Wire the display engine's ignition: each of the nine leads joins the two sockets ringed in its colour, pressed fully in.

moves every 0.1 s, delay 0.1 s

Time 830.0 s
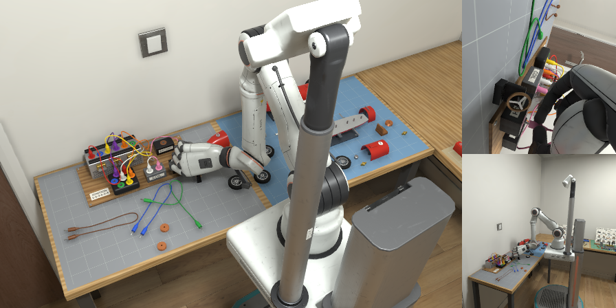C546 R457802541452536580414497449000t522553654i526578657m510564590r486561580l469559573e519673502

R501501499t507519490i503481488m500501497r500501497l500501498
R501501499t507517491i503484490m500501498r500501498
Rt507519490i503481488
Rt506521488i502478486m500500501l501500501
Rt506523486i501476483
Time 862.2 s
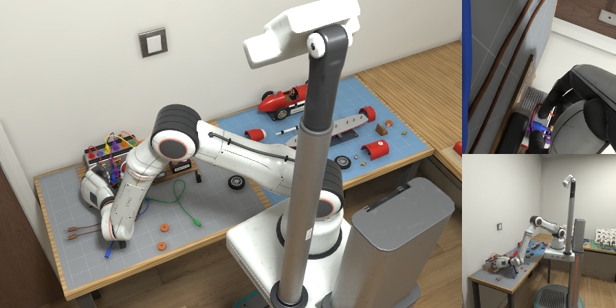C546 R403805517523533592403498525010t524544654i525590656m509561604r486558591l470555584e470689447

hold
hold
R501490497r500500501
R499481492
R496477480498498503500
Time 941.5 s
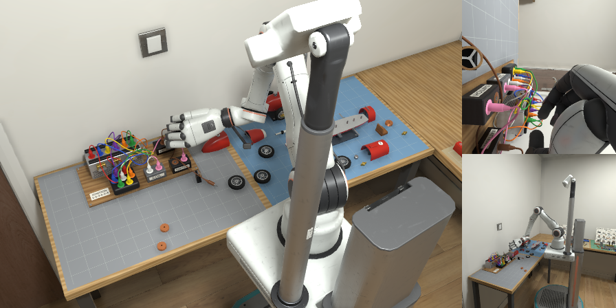C546 R452789545425557535443471423009t524545655i525589657m509561605r486557594l470556585e532668503

R519498478481486483500
R517500479484486481500
R516502479486486478500
R514504479488487476500
R512506480490487475500
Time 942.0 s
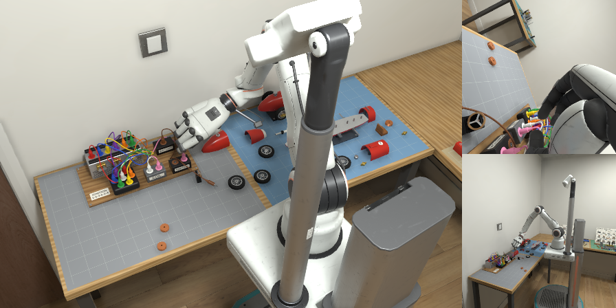C546 R463791531446584496451465420009t524545655i525589657m509561605r486557594l470556585e529667501

R510507481492487474500
R508509483495488474500
R507510484497489474500
R505511485499489473500
R503513487502489473500
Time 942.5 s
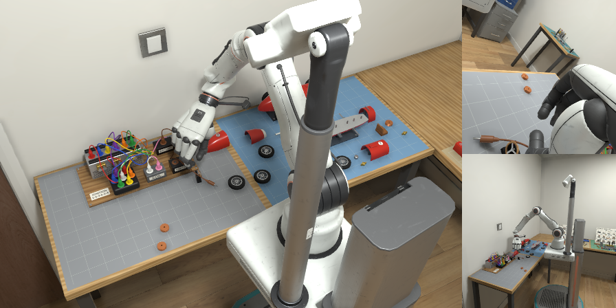C546 R470797521495598479456479413009t524545655i525589657m509561605r486557594l470556585e517671499

R501513489504490475500
R500512492504492479500
R499509495504495485500
R500504498503497493500
hold
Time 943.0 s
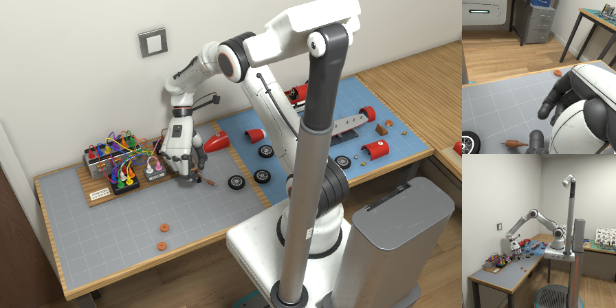C546 R473803517535593487465501406009t524545655i525589657m509561605r486557594l470556585e505677497

hold
hold
hold
hold
R501500499
R501500498
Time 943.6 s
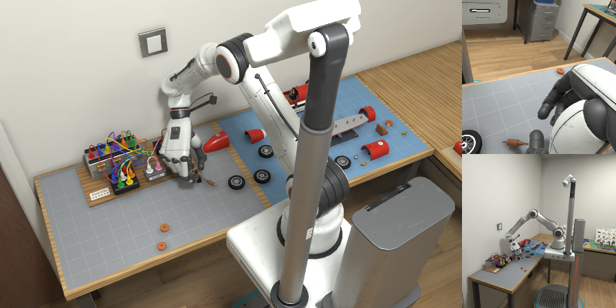C546 R473803517534593488465501406009t524545655i525589657m509561605r486557594l470556585e505677497

hold
hold
hold
R505501501501499503500
R509503501502498506500
R511504501503497511500
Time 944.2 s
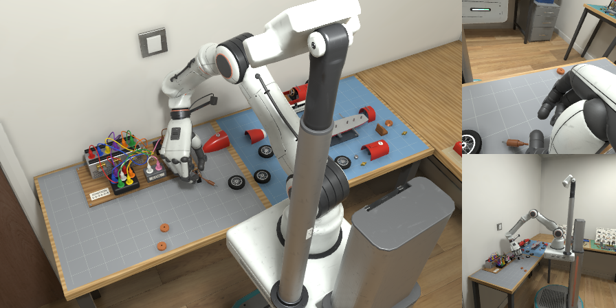C546 R474804518532594489466500406009t524545655i525589657m509561605r486557594l470556585e507675497

R511506501504495516500
R511507501505495517500
R510508500505495517500
R509509500505495517500
R509512500505495516500
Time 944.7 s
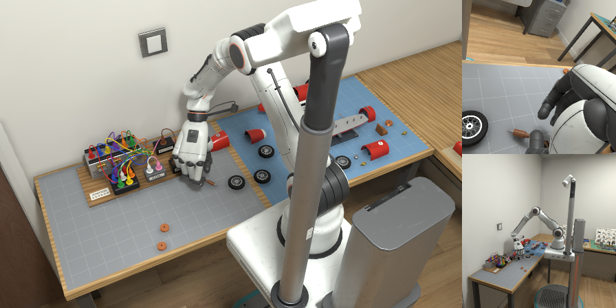C546 R478809519500600499476499403009t524545655i525589657m509561605r486557594l470556585e516667495

R507515500504496511500
R506517500502498506500
R503514500
R502509500
hold
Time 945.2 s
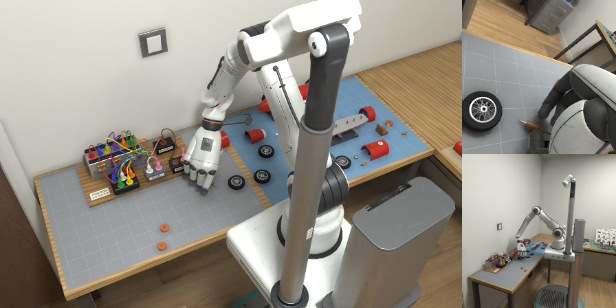C546 R479817519489599502479500402009t524545655i525589657m509561605r486557594l470556585e517669498

R501500499
hold
hold
Rt500504500i501495500
hold
Rt500504500i501495500
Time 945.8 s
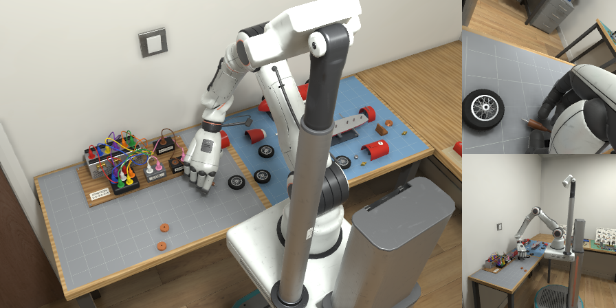C546 R479817519489599503479500402006t524546655i525587657m509561605r486557594l470556585e517669498

Rt500503500i500495500
Ri500495500
Rt500503500i500495500
Rt500503500i501494500
Rt500499500i500499499
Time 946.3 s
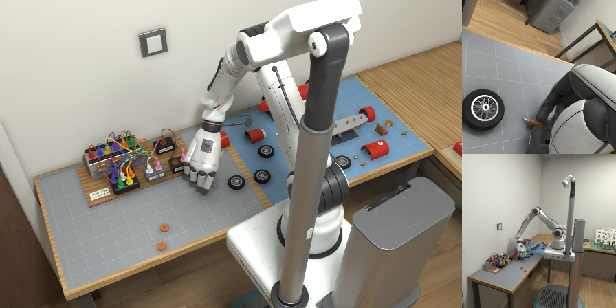C546 R479817519489599502479500402000t524550655i526581657m509561605r486557594l470556585e517669498

Rt501502498i501496497m500500498r500500498l500500498
Rt501506496i501494495m500499495r500500496l500500496
Rt501509496i501492496r500500496l501500496
Rm500500495r500500496l501501496
Rt501508497m500500495r500500496l501501496
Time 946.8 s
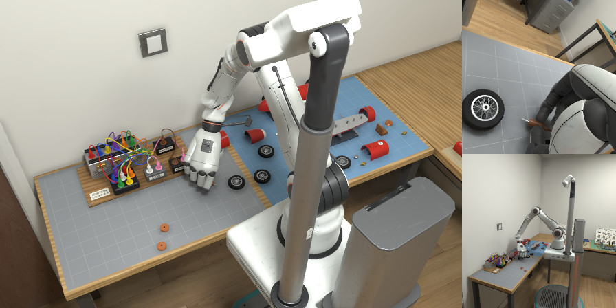C546 R479817519489599502479500402000t524551654i526578656m509561601r486557590l470556581e517669498

Rt501509497i501493497r500500496
Ri501492497m500500496r500501496l500501497
Rm500500496r500501496l500501497
hold
Rm500501496r499501496l500501497
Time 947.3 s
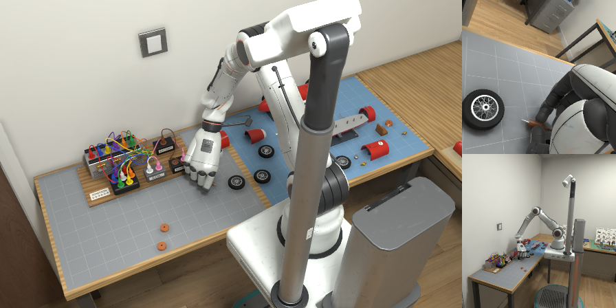C546 R479817519489599502479500402000t524552654i526578657m509561594r486558584l470558576e517669498

R501495499
R502485498
R500471498t502509496i502491495m500502498r500502498l500501498
R497456498
R491453508502500502500
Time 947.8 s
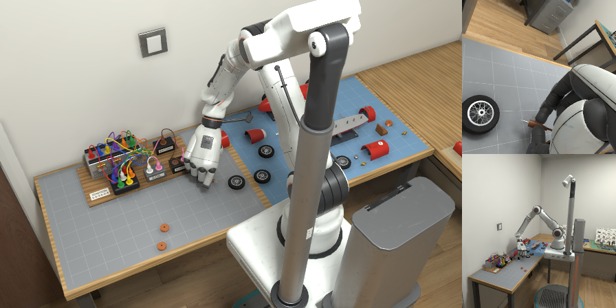C546 R479808519489599503479501402000t524552654i526578657m509563590r486559580l469559573e520662492

R484461525506500504500
R481473534507501506500
R481480533505504508500
R486486526500509512500
R493492516495515516500
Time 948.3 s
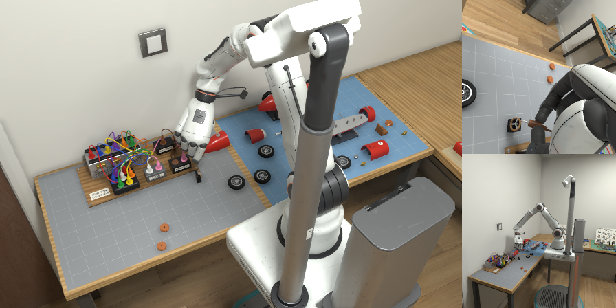C546 R469791533479597512474506404000t524552654i526578657m509564589r486560579l469560572e524659490

R498495511493519519500
R499497508493519520500
R498498508493520519500
R498498507493521519500
R497498506494522519500
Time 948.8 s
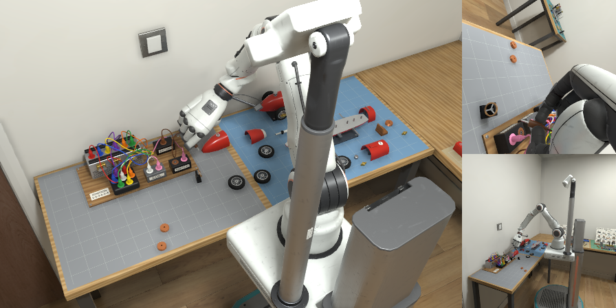C546 R466788539452587512445480419000t524552654i526578657m509564589r486560579l469560572e533661495

R496498506495523518500
R495498506496523517500
R494498505498523515500
R493498505500525513500
R492497505502526512500
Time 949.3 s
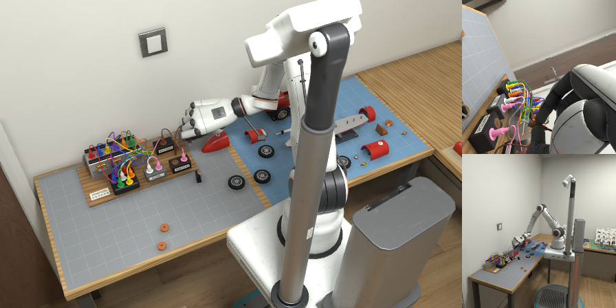C546 R461786544436571530426455450000t524552654i526578657m509564589r486560579l469560572e536662498

R490498505505526509500
R489498504508524505500
R489498503509522502500
R489499503511520499500
R488499503513520497500
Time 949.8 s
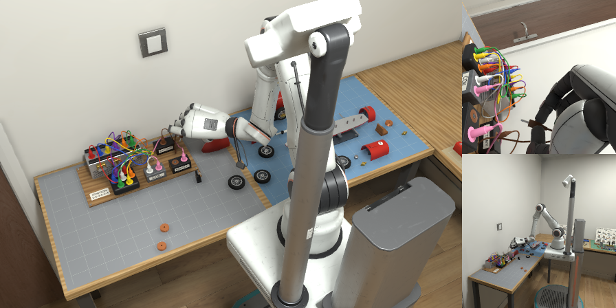C546 R456784549450558564416449481000t524552654i526578657m509564589r486560579l469560572e526661493

R488500502514519495500
R489500500514517492500
R489501499514517490500
R489501497515517490500
R490502495515518489500
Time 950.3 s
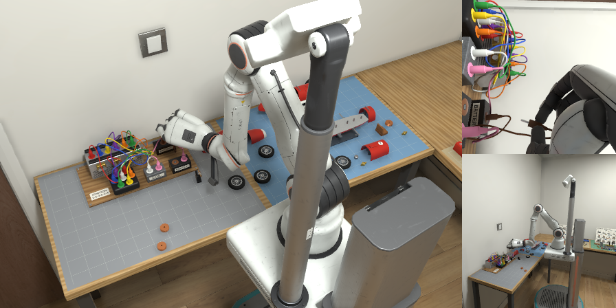C546 R451783552482543588407463500000t524552654i526578657m509564589r486560579l469560572e506663482

R491503492514519488500
R493503490513519487500
R495503489511521488500t503510495i501492496r499501500
R496503488509523489500
R497503486507525491500
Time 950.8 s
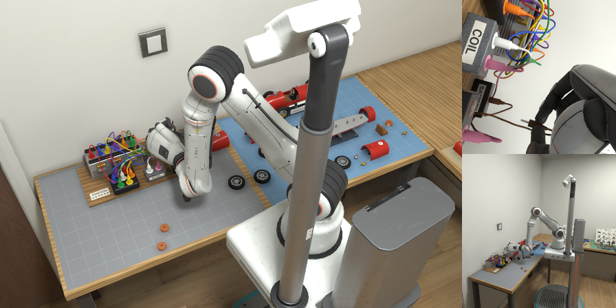C546 R449784549524522595406480528000t525552654i526578657m509564589r486560579l469560572e486673467

R499503486504527493500
R499502488501528496500
R500501489497528499500
R501499490494528501500
R501499491492527503500
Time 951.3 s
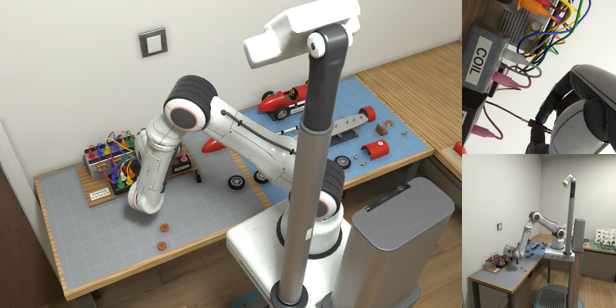C546 R451785542568517571430487570000t525552654i526578657m509564589r485561579l469560572e477682460

R501499492491523504500
R501499494492517504500
R501498497495511503500
hold
hold
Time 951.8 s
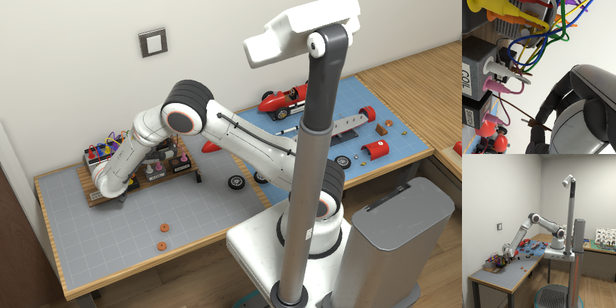C546 R452785537586529542457494590000t525552654i526578657m509564589r485561579l469560572e476684462

hold
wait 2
R502499500
hold
hold
R501500500
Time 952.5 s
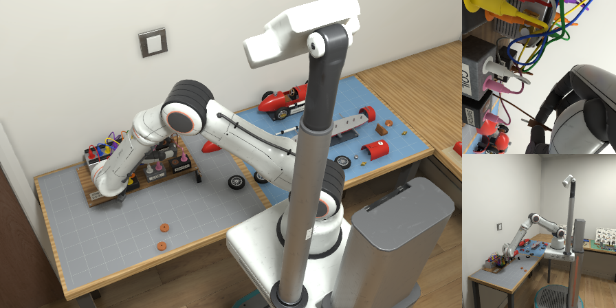C546 R453785537586528543457494590000t525552654i526578657m509564589r485561579l469560572e476684461

R501505500
R501512500499500501500
R501522499497500501500
R502529499
R502525500
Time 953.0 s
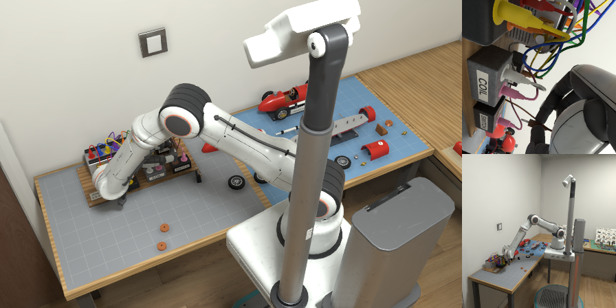C546 R452795537586530541458496590000t525552654i526578657m509564589r485561579l469560572e473690463

R501516500
R501510499t501509496i502490495
R501506499
R501505500
R501504500
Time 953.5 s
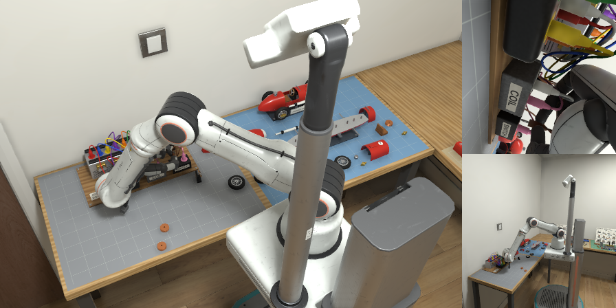C546 R452801537586530542457496590000t525552654i526578656m509564589r485561579l469560572e471694463

hold
R502500499499500500500
hold
R502500500
Rt502512495i502488494l501500501
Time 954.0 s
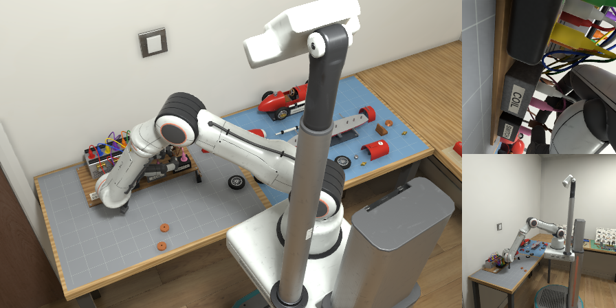C546 R452802537586531542457497590000t524552654i526578656m509564589r485561579l469560572e471694463

R502501500t503520491i504481489m500500501r500500501l501499502
R502502499t504524487i505477485l501499501
Rt504524487
R503502499500500500500m500500499r500501499l500500499
R503502499
